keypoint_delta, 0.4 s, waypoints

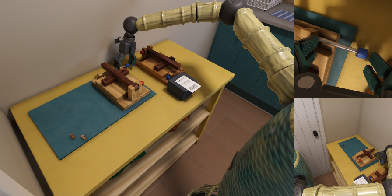R -107 622 876, -19 96 -20, 67 28 68, 104. Base. Camera 670, 3 71 70, 100 -4 0

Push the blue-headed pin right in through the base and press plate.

R501509500501498501493499495 B500500500
